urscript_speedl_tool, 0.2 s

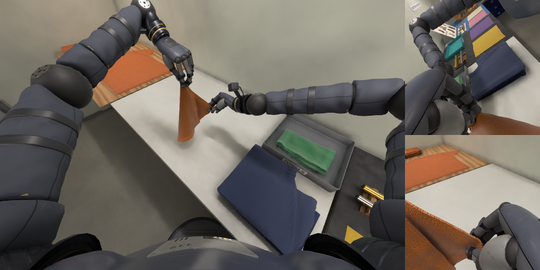R 31 404 468, -72 69 4, -1 -7 100, 0, tips 13 46 121, 18 59 126, 3 54 123, -12 52 122, -28 54 109. L -73 257 432, 18 97 -15, -75 23 62, 0, tips 8 -49 120, 19 -53 125, 2 -60 127, -12 -49 122, -27 -51 109. Base. Head 0 52. Camera 564, 0 78 62, 100 0 0

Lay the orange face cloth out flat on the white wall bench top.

speedl(in_tool([-0.009, 0.006, -0.096, -0.05, -0.31, -0.17]), a=5) # right
rq_move(255) # right
set_thumb([0.000, 0.000, 0.000]) # right
set_index([0.001, -0.006, -0.003]) # right
set_middle([0.000, 0.000, 0.000]) # right
set_ring([0.000, -0.005, 0.000]) # right
set_little([0.000, 0.000, 0.000]) # right
speedl(in_tool([0.002, 0.019, 0.001, -0.08, -0.01, 0.00]), a=5) # left
rq_move(255) # left
set_thumb([0.000, 0.000, 0.000]) # left
set_index([0.000, 0.000, 0.000]) # left
set_middle([0.000, 0.000, 0.000]) # left
set_ring([0.000, 0.000, 0.000]) # left
set_little([0.000, 0.000, 0.000]) # left
set_base([0.000, 0.000, 0.00])
set_head([0.00, 0.00])
